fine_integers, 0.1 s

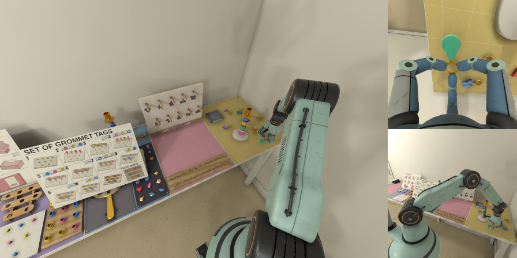R 382 -488 848, 4 -8 -100, 92 -38 7, 21, tips 0 -20 132, 16 9 132, -16 9 132. Base. Head -25 47. Camera 42 176 1562, 62 -29 -73, -42 -91 0
38228,-48752,84775,25436,16945,-123,2150,0,-1978,13211,1571,898,13172,-1582,932,13198,0,0,0,-4359,8207

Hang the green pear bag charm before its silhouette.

39012,-44793,85600,23463,17478,-237,669,0,-1702,13054,1182,680,12965,-1166,687,12961,2,4,1,-4355,8206
